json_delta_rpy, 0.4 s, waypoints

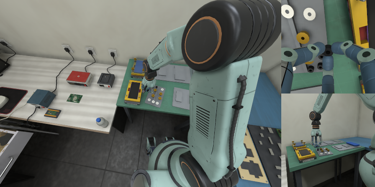R 412 151 890, 0 0 -100, 82 57 0, 12, tips 0 -14 147, 12 7 147, -12 7 147. Base. Camera 38 209 1503, 49 0 -87, -1 -100 0

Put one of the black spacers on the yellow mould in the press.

{"arm": {"position": {"x": 64.2, "y": 41.6, "z": 14.2}, "rotation": {"roll": 0.0, "pitch": 0.1, "yaw": 0.0}, "grip": 0.00, "thumb": {"thumb_x": 0.0, "thumb_y": 3.1, "thumb_z": -1.4}, "index": {"index_x": -4.4, "index_y": -2.6, "index_z": -2.2}, "middle": {"middle_x": 4.6, "middle_y": -2.7, "middle_z": -2.2}}}
